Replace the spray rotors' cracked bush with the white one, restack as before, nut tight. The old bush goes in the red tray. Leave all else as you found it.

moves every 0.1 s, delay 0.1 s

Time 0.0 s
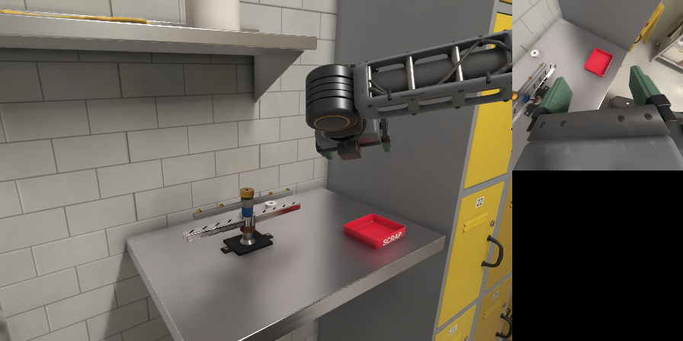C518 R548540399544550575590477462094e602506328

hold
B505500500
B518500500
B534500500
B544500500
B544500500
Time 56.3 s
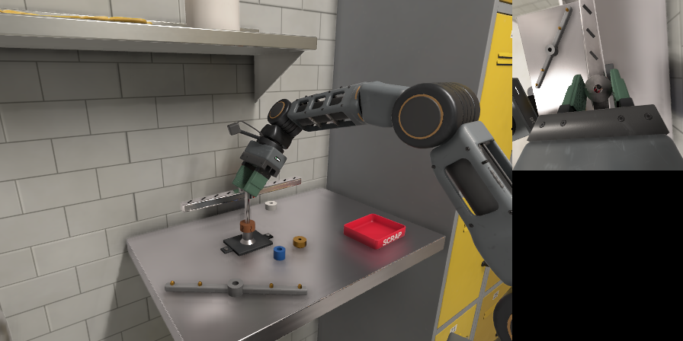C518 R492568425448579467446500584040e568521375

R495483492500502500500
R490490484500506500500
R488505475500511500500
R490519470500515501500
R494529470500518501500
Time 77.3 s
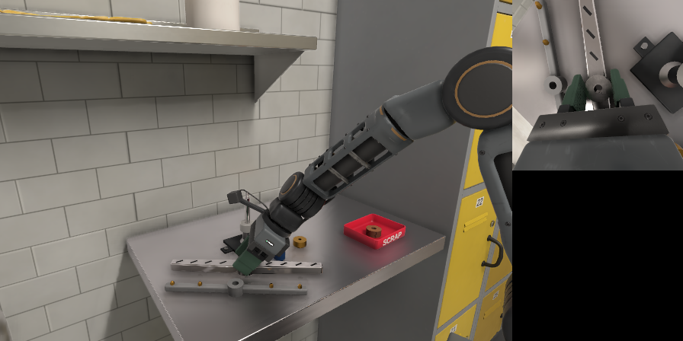C518 R492603398439579504506500600040e574511355

R500500500500500500490
R500495501500499500490
R500487501
R500476504500497500500
R501465507500492500500
R501458512500487500500
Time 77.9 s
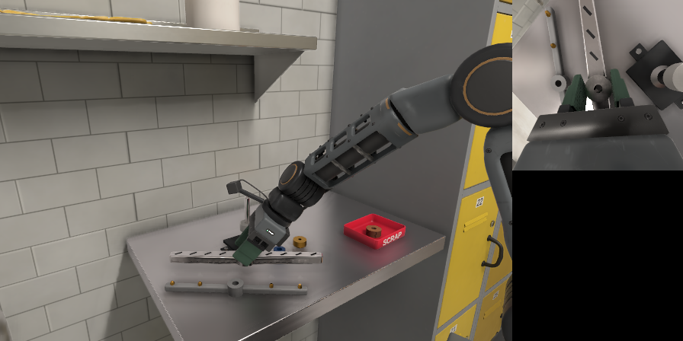C518 R492596399439579501502500600040e576510354

R501456515500484500500
R500458517500483501500
R501459519500482501500
R501461522500482500500
R501464526500483500500
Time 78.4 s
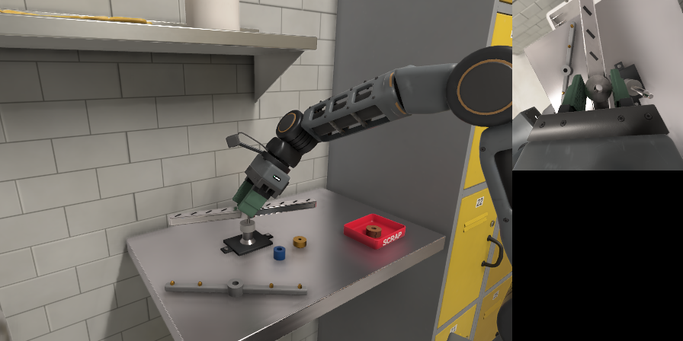C518 R492573408441579482470500595040e577510358

R500473530500484500500
R500486533500485501500
R500498528500489501500
R500507518500494501500
R500508509
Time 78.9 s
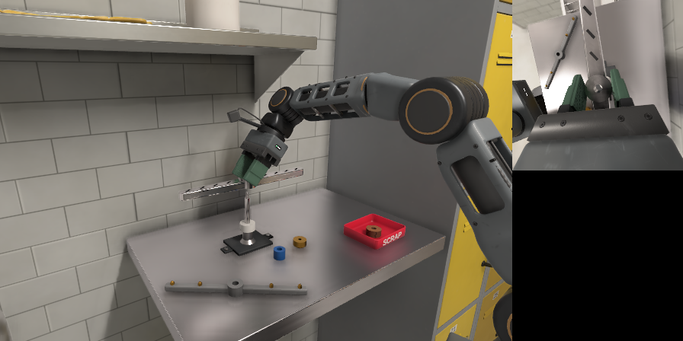C518 R492564424448579466446501584040e570519373

R500504504501500500500
hold
R500499499
hold
R500502500
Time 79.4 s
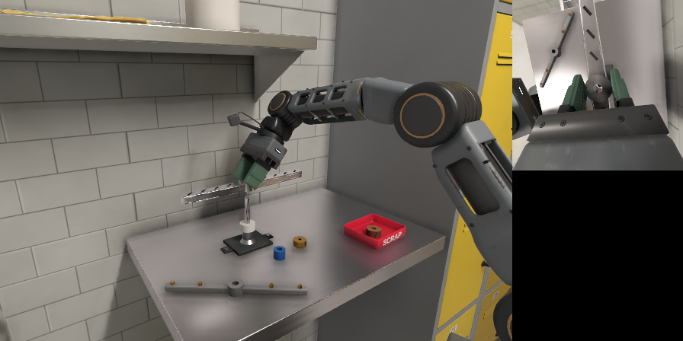C518 R492566425448579467446500584040e568521375

R500507500
R500513500
R500516500
R500521500
R500527500
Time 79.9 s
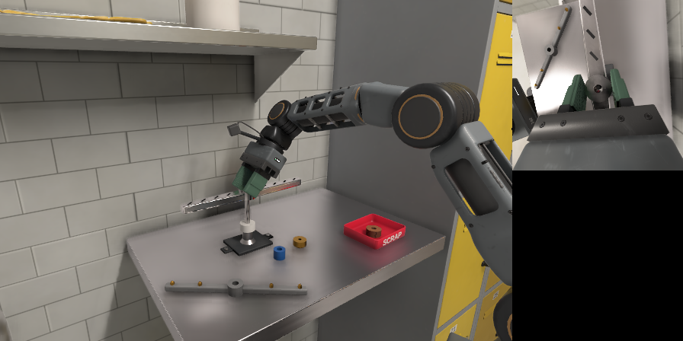C518 R492574425448579467446500584040e568522375

R500531500
R500528500
R500523500
R500515500
R500508500
